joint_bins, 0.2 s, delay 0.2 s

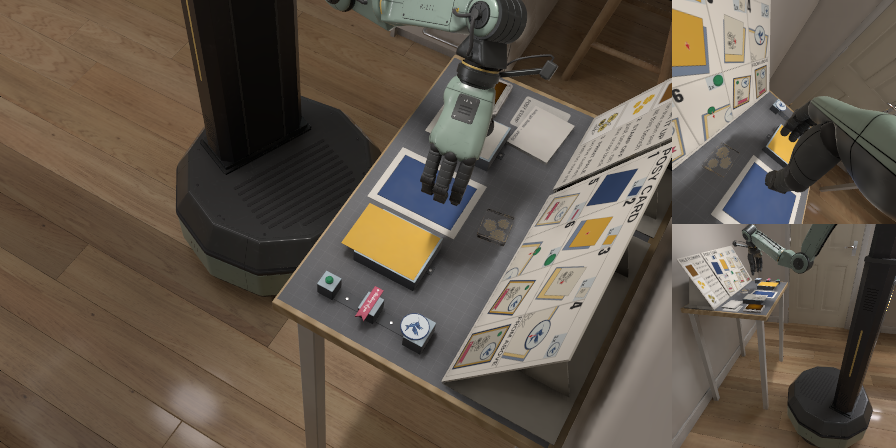R joints -7 21 97 -34 -99 55, 658 -36 964, 0 0 -100, 51 -86 0, 68, tips 20 13 149, 27 100 150, 5 100 150, -16 100 145. Torso joints 718. Base. Camera 1211 -683 2079, -44 32 -84, 58 82 1

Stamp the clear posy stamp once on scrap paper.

123 134 106 128 139 139 150 128 128 128 128 128 128 128 128 128 128 128 128 128 128 128 128
